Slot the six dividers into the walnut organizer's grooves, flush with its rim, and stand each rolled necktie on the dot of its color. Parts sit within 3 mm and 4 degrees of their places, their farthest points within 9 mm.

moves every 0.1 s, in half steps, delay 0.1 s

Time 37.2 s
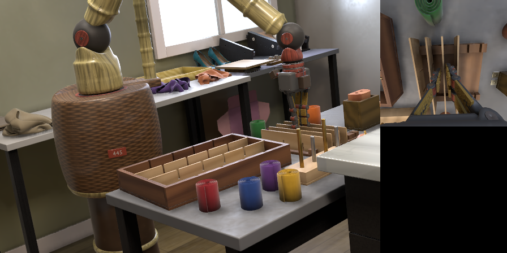C514 R572614676501600499577500564013e495480712

hold
Re500518500
hold
hold
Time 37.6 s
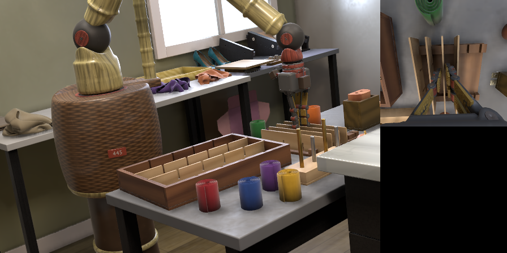C514 R572614676501600500576499565008e495480712

hold
hold
hold
hold
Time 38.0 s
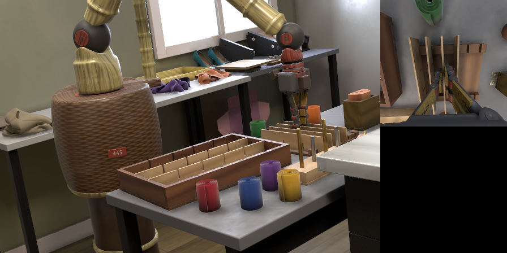C514 R572614676501600500576499565003e495480712

hold
R496482502
R496468502
R494446498
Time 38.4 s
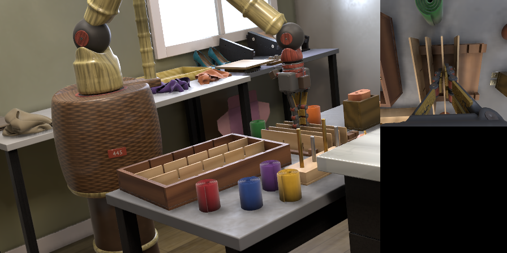C514 R572613676501600500576499565003e494480712

R485432493
R467426484499502502500
R447434474
R427454463500502500500
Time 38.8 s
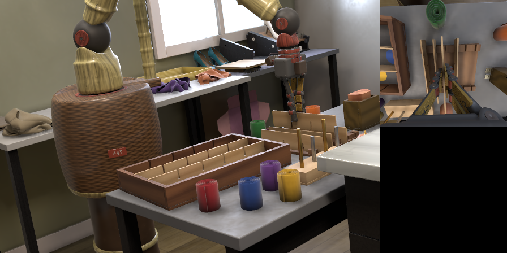C514 R568601675501600499577499564003e489471713

R412472454500504500500
R403488449
R402492446500504503500
R400496450500504503500
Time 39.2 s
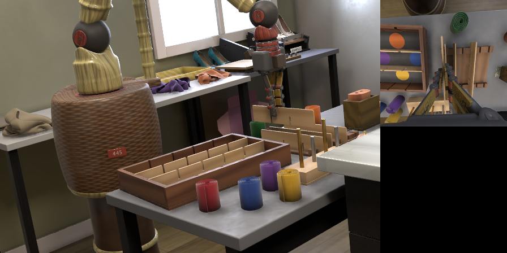C514 R551594665502600499578499563003e478462710

R400494450
R401494448499502502500
R401494448499504502500
R401494448
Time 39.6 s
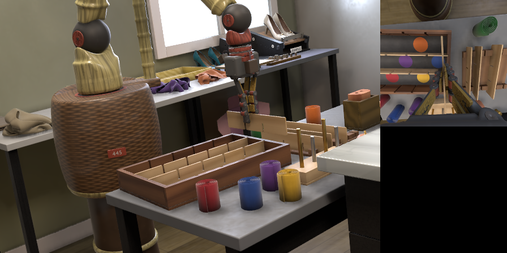C514 R530594654501600500579499561003e467458706

R401494448499504502500
R401496448
R401496448500504500500
R404498451
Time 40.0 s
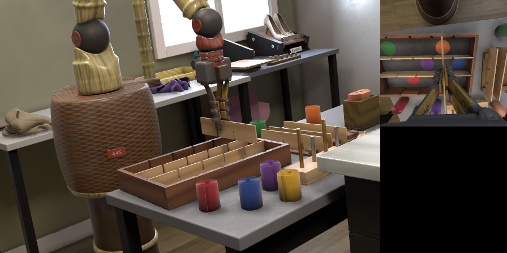C514 R510594642501600500581499559003e457454701

R412502454499502502500
R431508464500502503500
R451514475
R473516486499502502500
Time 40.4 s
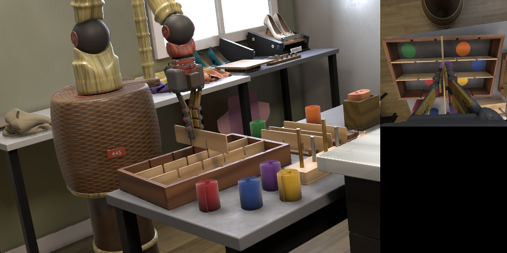C514 R492595632501600500582499557003e449454696

R487514495
R494506501
hold
hold
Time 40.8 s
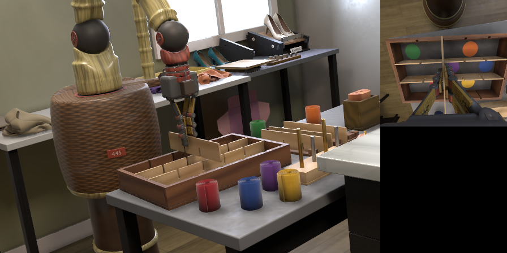C514 R488599630500600500582500557003e448456694

hold
hold
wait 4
R499498502
R499502502
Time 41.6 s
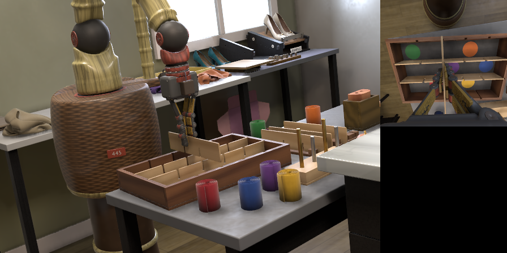C514 R488599630500600500583500557003e448456694

R499504502
R499506502
R497508500
R497512500497498500500
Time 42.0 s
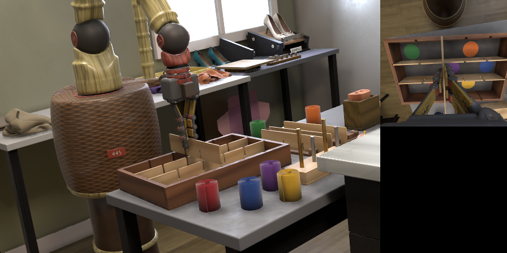C514 R488600630500600500583500557003e449456694

R497514500
R498514503
R498512503
R498510503
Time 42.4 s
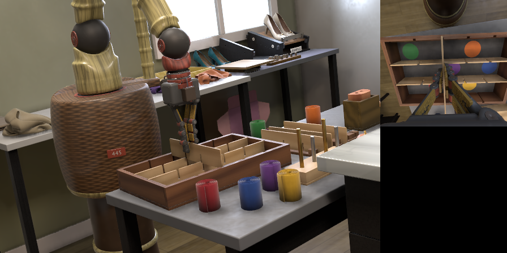C514 R488603630500600498582501557003e449458693

R497508500503500500500
R497506500
hold
hold
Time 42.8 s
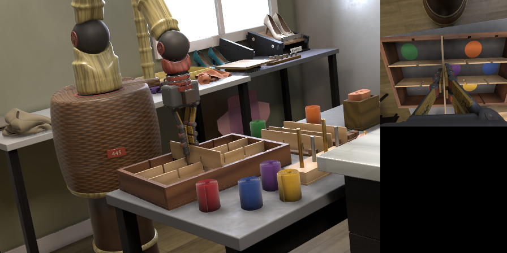C514 R488605630501600499582500557003e450459692

hold
R498498503502500501540
R498496503502500501540
R498494503502500501540
R499494502502500501540
R499492502502496501540
R498494499500490500540
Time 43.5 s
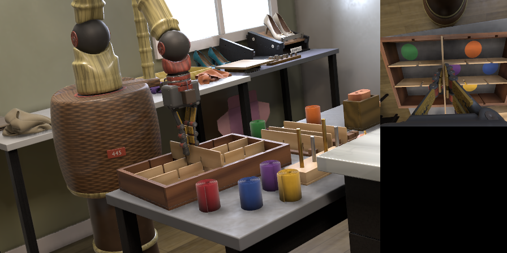C514 R488605630500600499582500557008e450459692

R498492499500482500540
R501490498500476500540
R502488497500468500540
R502488497500464500540
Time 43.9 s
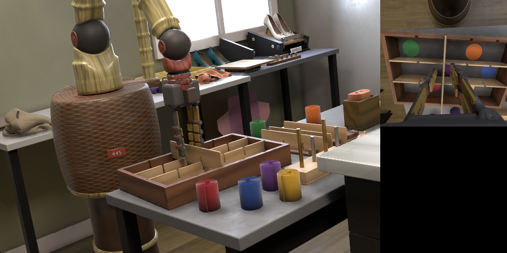C514 R489604630500600499575501566042e450458692

R502488497500462500540
R502488497501462498540
R501488496501462498540
R501486496500462500540
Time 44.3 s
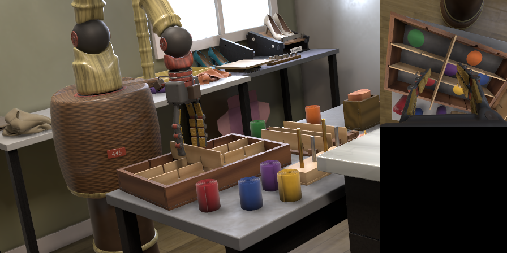C514 R490602629500600500554500584078e450458692

R502486497500462500540
R504488498498464499536
R502488497498464499500
R502488497500462500500
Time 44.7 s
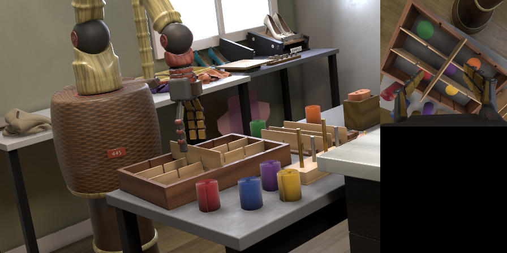C514 R491600628500600499529501596113e450457692

R502488497500462500500
R501490498500462500500
R501490498500464500500
R502492497500464500500
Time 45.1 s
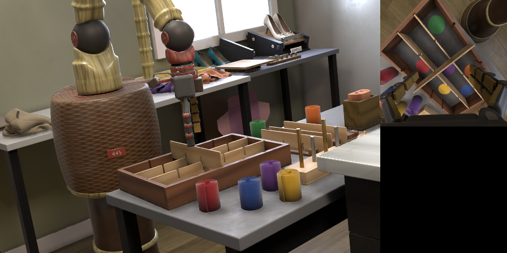C514 R492598627500600499501501600132e450457692

R502496497500462500500
R501500498500462500500
R501502498500464500500
R501504498500466500500
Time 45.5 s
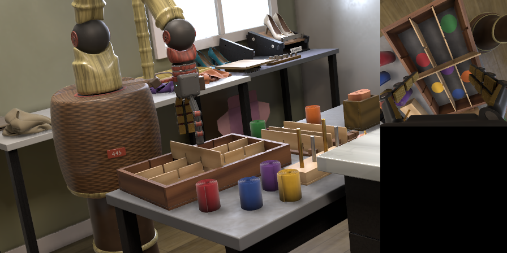C514 R493598626500600499473501596132e451457692

R500506500498472499500
R500508500498478499500
R499512502500486500500
R500516500
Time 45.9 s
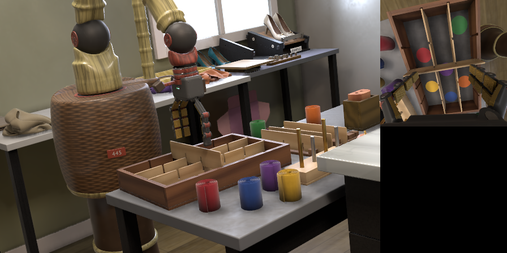C514 R493600626500600499453501588132e452458691

R497520500
R497520500
R495520503
R496522505
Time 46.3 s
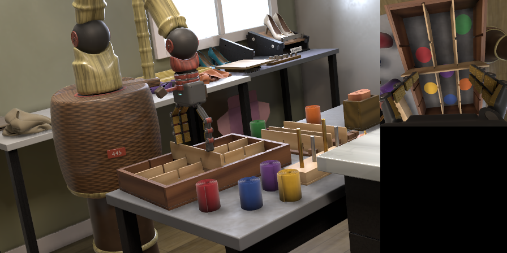C514 R494604625500600499451501587132e453461689

R498524503501500498500
R499526502
R496524502
R495524503
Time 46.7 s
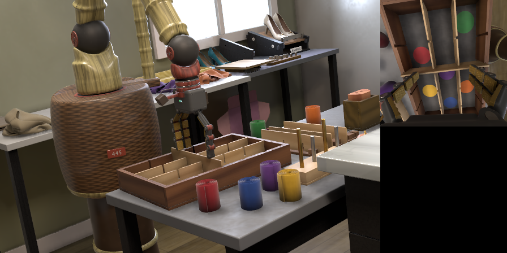C514 R494609625500600500450501587132e454464687

R498522503
R498520503
R498514503
R496516505
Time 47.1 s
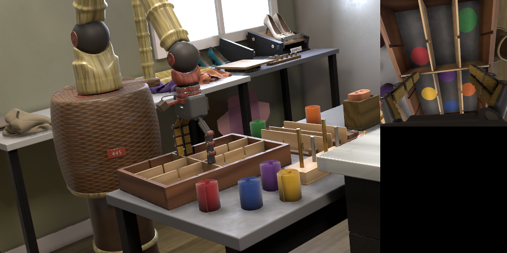C514 R494612625500600499450501587132e455466686

hold
hold
R496502505
R496486505
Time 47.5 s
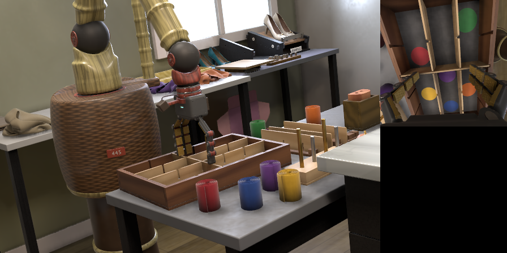C514 R494612625500600499450501587132e455466685

R501460506500496500500
R509438507498492499460
R522440514498482499460
R535458520500474500460
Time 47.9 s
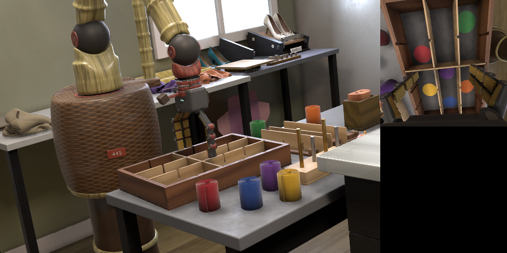C514 R495606625501600499448501585132e454462689

R548478520502466501500
R552490521502464501460
R554496525501462498460
R554494525501460498460
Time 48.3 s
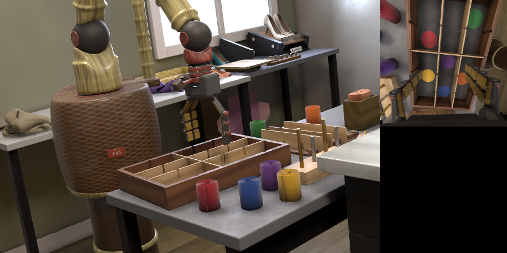C514 R504601630500600499430500571111e458460692

R553492523500460500460
R554492525500462500460
R556492523500462497460
R553494523500462497460
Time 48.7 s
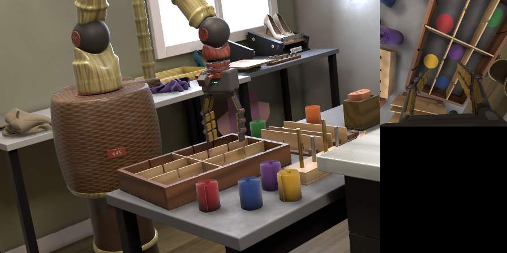C514 R517600635500600499412500548074e464461694

R553496523501462498460
R554494525500460500460
R556492523500460500466
R554494525501462498500
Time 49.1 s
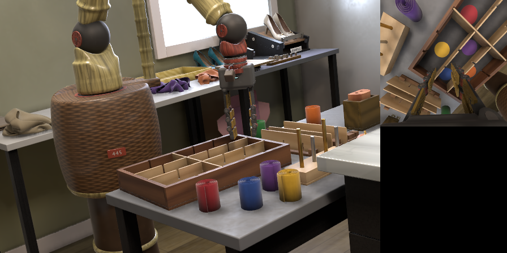C514 R529599639500600499402500521038e469463697

R553494523500462497500
R554494525500462497500
R556490523498462499500
R554492525500460500500
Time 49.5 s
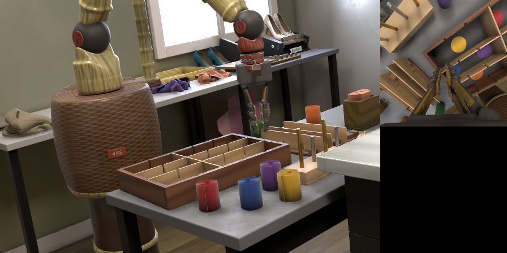C514 R541599644501600499400501493013e475465699

R554494525501460498500
R554494522501462498500
R553494523500462500500
R553494523498462499500
